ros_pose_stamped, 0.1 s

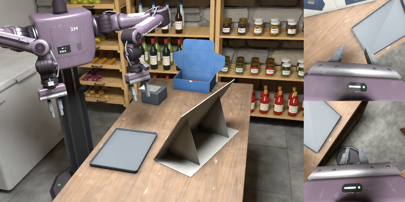R 462 -181 1051, 17 0 -99, -3 -100 0, 25. L 483 211 1032, 24 2 -97, 9 -100 0, 63. Base. Camera 1744 -373 1694, -80 40 -45, 48 88 -6
right_pose: {position: {x: 0.4618, y: -0.1811, z: 1.0515}, orientation: {x: -0.996, y: 0.013, z: -0.084, w: 0.001}}
right_gripper: {position: 0.0255}
left_pose: {position: {x: 0.4827, y: 0.2111, z: 1.0320}, orientation: {x: -0.992, y: -0.045, z: -0.120, w: 0.006}}
left_gripper: {position: 0.0627}
base: {forward: 0.0000, left: 0.0000, turn_left: 0.000}

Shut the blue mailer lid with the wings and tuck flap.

right_pose: {position: {x: 0.4581, y: -0.1794, z: 1.0537}, orientation: {x: -0.996, y: 0.012, z: -0.086, w: 0.000}}
left_pose: {position: {x: 0.4791, y: 0.2128, z: 1.0337}, orientation: {x: -0.991, y: -0.045, z: -0.122, w: 0.005}}
base: {forward: -0.0272, left: 0.0188, turn_left: -0.015}
